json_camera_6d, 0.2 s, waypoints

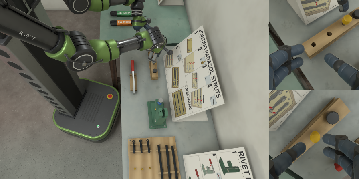R 117 -179 1001, -4 42 91, -60 71 -36, 26, tips 0 -22 146, 12 21 147, -12 21 147. L 76 -292 1052, 46 68 57, -60 71 -36, 32, tips 0 25 146, 12 -24 146, -12 -24 147. Base. Camera 927, 4 -42 -91
{"right": {"position": [0.117, -0.179, 1.001], "rotation": [0.799, 0.557, -0.228, -0.601, 0.715, -0.358], "gripper": 0.026, "thumb": [0.000, -0.022, 0.146], "index": [0.012, 0.021, 0.147], "middle": [-0.012, 0.021, 0.147]}, "left": {"position": [0.076, -0.292, 1.052], "rotation": [0.649, 0.179, -0.739, -0.604, 0.713, -0.357], "gripper": 0.032, "thumb": [0.000, 0.025, 0.146], "index": [0.012, -0.024, 0.146], "middle": [-0.012, -0.024, 0.147]}, "base": [0.000, 0.000, 0.000]}

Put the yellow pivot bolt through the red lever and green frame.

{"right": {"position": [0.116, -0.171, 1.018], "rotation": [0.799, 0.557, -0.228, -0.601, 0.715, -0.359], "gripper": 0.026, "thumb": [0.000, -0.022, 0.145], "index": [0.012, 0.021, 0.146], "middle": [-0.012, 0.021, 0.146]}, "left": {"position": [0.077, -0.292, 1.052], "rotation": [0.649, 0.179, -0.739, -0.604, 0.713, -0.357], "gripper": 0.031, "thumb": [0.000, 0.025, 0.145], "index": [0.012, -0.024, 0.146], "middle": [-0.012, -0.024, 0.147]}, "base": [0.000, 0.000, 0.000]}
